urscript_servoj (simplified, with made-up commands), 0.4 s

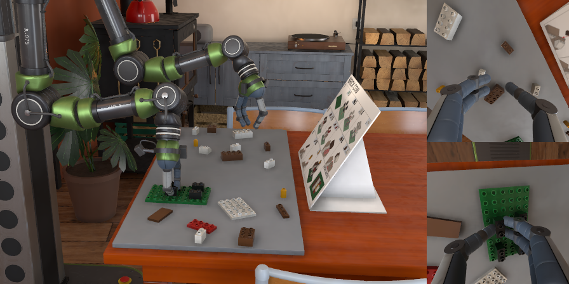R joints 2 -10 112 -25 -100 -96, 392 -244 45, 0 26 -97, 2 97 26, 9, tips 0 -10 142, 12 16 147, -12 15 147. L joints -6 13 96 22 -75 146, 589 127 114, 0 0 -100, 76 -65 0, 25, tips 0 21 145, 12 -21 146, -12 -21 146. Torso joints 631. Base. Camera 604 -1505 610, -8 94 -33, 100 8 0
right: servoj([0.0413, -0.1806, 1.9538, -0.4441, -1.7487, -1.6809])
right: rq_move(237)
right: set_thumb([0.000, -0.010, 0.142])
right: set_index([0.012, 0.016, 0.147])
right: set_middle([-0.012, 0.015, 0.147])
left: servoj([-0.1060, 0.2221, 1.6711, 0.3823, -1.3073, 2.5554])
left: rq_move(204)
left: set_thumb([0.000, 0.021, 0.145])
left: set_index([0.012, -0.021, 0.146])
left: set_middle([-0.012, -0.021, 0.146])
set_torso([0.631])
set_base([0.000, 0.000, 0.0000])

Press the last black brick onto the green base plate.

right: servoj([0.0530, -0.1878, 1.9220, -0.4280, -1.7082, -1.6726])
right: rq_move(255)
right: set_thumb([0.000, 0.015, 0.128])
right: set_index([0.012, -0.010, 0.135])
right: set_middle([-0.012, -0.011, 0.135])
left: servoj([-0.1062, 0.2223, 1.6697, 0.3821, -1.3066, 2.5553])
set_base([0.000, 0.000, -0.0001])
